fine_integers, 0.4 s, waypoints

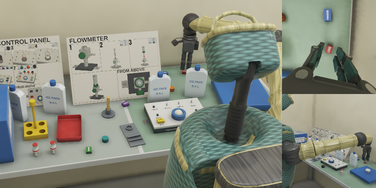R 975 -288 54, 1 1 -100, 91 -42 0, 39. Camera -678 508 1109, 78 -27 -57, -30 -95 4
97527,-28799,5399,-26398,-16938,-149,3938

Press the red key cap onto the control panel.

97599,-28793,2469,-26369,-16971,-143,3941
